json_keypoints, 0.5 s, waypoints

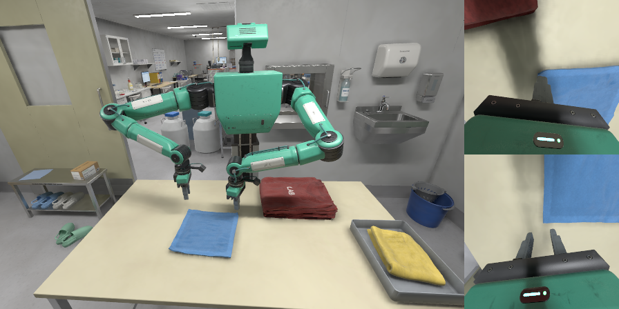R 344 -315 98, 0 0 -100, 100 0 0, 36. L 401 -83 56, 1 0 -100, 91 -42 1, 0. Base. Camera 1180 -108 679, -91 1 -42, 3 100 -4
{"right": {"points": [344.2, -315.8, 217.9, 315.7, -315.3, 98.0, 371.8, -315.3, 97.8]}, "left": {"points": [400.6, -82.6, 176.0, 410.5, -86.9, 56.0, 392.4, -78.5, 55.9]}, "base": [0.0, 0.0, 0.000]}

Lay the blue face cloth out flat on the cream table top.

{"right": {"points": [344.3, -315.7, 217.9, 315.9, -315.5, 98.0, 372.0, -315.4, 97.9]}, "left": {"points": [391.6, -75.8, 132.1, 401.3, -81.2, 12.2, 383.2, -72.3, 12.0]}}
